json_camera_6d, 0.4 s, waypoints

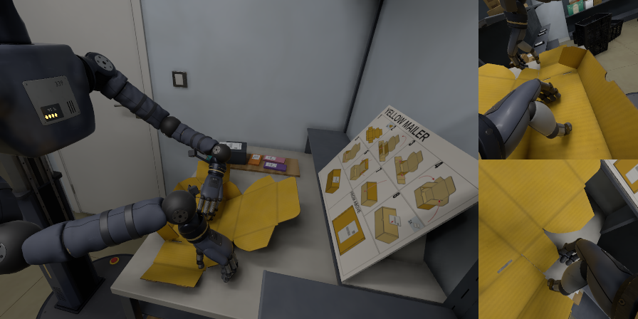R -69 282 600, -22 86 45, 97 18 14, 44, tips 15 17 125, 21 76 125, 4 77 125, -12 77 122, -28 80 109. L -140 184 804, -35 87 35, -7 -40 91, 60, tips 18 -9 124, 21 -83 126, 4 -83 125, -12 -85 121, -27 -83 111. Base. Camera 564, 4 -88 -47
{"right": {"position": [-0.069, 0.282, 0.600], "rotation": [-0.038, -0.471, 0.881, 0.975, 0.176, 0.136], "gripper": 0.044, "thumb": [0.015, 0.017, 0.125], "index": [0.021, 0.076, 0.125], "middle": [0.004, 0.077, 0.125], "ring": [-0.012, 0.077, 0.122], "little": [-0.028, 0.080, 0.109]}, "left": {"position": [-0.140, 0.184, 0.804], "rotation": [-0.934, -0.295, -0.201, -0.069, -0.401, 0.913], "gripper": 0.060, "thumb": [0.018, -0.009, 0.124], "index": [0.021, -0.083, 0.126], "middle": [0.004, -0.083, 0.125], "ring": [-0.012, -0.085, 0.121], "little": [-0.027, -0.083, 0.111]}, "base": [0.000, 0.000, 0.000]}

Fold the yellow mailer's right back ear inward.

{"right": {"position": [-0.087, 0.256, 0.609], "rotation": [-0.035, -0.471, 0.881, 0.976, 0.175, 0.133], "gripper": 0.045, "thumb": [0.015, 0.017, 0.124], "index": [0.021, 0.076, 0.125], "middle": [0.004, 0.076, 0.125], "ring": [-0.012, 0.078, 0.122], "little": [-0.028, 0.079, 0.109]}, "left": {"position": [-0.142, 0.193, 0.811], "rotation": [-0.930, -0.303, -0.206, -0.074, -0.397, 0.915], "gripper": 0.058, "thumb": [0.015, -0.011, 0.124], "index": [0.021, -0.084, 0.126], "middle": [0.004, -0.084, 0.125], "ring": [-0.012, -0.084, 0.122], "little": [-0.027, -0.087, 0.109]}, "base": [0.000, 0.000, 0.000]}
